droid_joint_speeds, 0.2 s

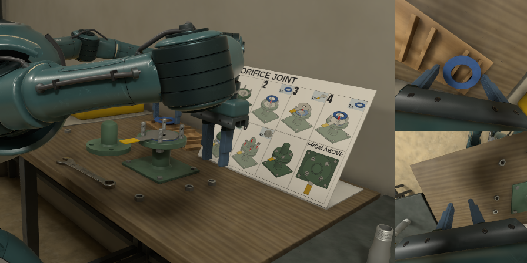R joints 113 50 -103 112 -75 89 -140, 416 -207 140, 0 0 -100, -34 94 -1, 34. L joints 96 48 -110 47 -76 81 -157, 567 480 33, 1 -1 -100, -44 90 -1, 97. Torso joints 291. Base. Camera 53 -894 412, 41 87 -28, 91 -40 8

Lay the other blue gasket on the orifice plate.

[0.00, 0.00, 0.00, 0.00, 0.00, 0.00, 0.00, 0.69, 0.00, 0.00, 0.00, 0.00, 0.00, 0.00, 0.00, 0.25, 0.000, 0.000, 0.000, 0.00]
